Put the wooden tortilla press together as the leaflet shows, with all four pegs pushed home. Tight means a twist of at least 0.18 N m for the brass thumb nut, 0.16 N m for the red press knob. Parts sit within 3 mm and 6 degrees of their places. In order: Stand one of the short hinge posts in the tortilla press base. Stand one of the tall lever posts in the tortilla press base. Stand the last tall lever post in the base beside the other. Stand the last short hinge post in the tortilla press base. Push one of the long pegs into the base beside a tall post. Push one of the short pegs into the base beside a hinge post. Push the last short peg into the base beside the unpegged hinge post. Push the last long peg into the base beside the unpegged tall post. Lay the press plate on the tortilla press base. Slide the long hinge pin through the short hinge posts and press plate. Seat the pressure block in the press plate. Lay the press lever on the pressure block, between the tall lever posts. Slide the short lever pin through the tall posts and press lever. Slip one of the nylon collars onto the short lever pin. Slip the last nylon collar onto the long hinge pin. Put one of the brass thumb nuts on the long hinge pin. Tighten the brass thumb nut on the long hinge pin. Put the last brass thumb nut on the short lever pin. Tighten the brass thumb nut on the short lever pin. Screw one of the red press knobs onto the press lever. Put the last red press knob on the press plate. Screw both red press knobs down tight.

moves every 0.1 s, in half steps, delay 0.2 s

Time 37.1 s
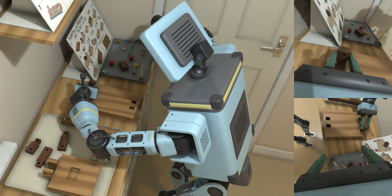C545 R520801618460584463409461512110e606789664 L464831598520542588597501478035e483800479

L548504501499514498500
L533504501
hold
hold
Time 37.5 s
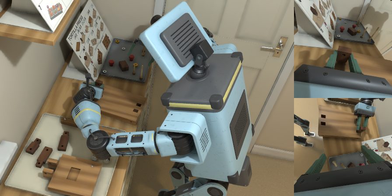C545 R520801618460584463409461512110e606789664 L472831599528542586595500469035e483801479

L500500500500500500500
hold
hold
hold
hold
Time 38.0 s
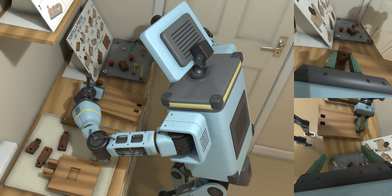C545 R520801618460584463409461512110e606789664 L472831599528542586595500469035e483802479

hold
L502500501500500500510
hold
L500500500500500500513
L500490494498502499500
L501478484
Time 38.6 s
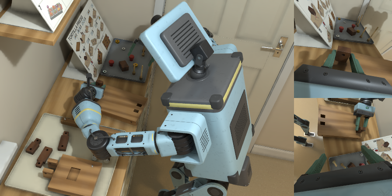C545 R520800618460584463409461512110e606789664 L472831599528542586595500469043e483802479

L492464462494502500500
L479454442484502504500
L463468419466500509500
L450498397446500516500
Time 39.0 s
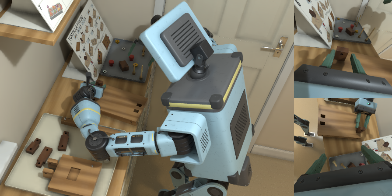C545 R520801618460584463409461512110e606789664 L472827595529545585595499468049e481798475

L441512386436500519500
L438516383434500521500
L438516381432500520500
L438512381432500520500e498434508
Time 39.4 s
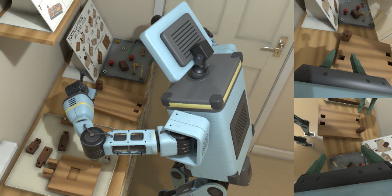C545 R520800618460584463409461512110e606789664 L461824574522574564595499468049e477781466

L440510381432500520500e499440516
L439508379432500520500
L439504379432500520500
L438502381434500521500
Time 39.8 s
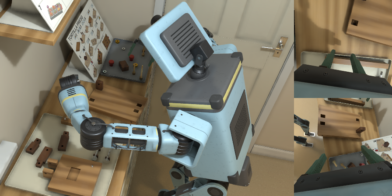C545 R520801618460584463409461512110e606789664 L448827547509598519595497469049e476767467

L438502381433500523500
L440500381431500522500
L441500386434502521500
L444504390438502522500
